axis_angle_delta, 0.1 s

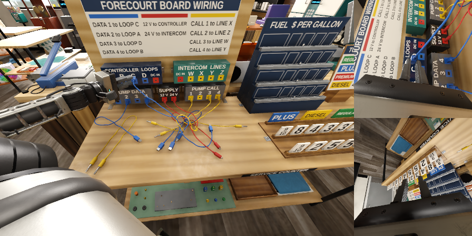R 445 -330 241, 64 0 -77, 0 100 0, 27. L 436 478 219, 99 -7 -10, -9 10 -99, 13. Base. Head 32 43. Camera 110 44 471, 62 38 -68, 52 -85 0

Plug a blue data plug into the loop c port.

right position: 0.0 0.0 0.0
left position: -0.3 3.0 -0.3; rotation: -0.72 -0.62 -0.31 6.4; gripper: 0.0
base: 0.0 0.0 0.0
head: -0.1 0.0
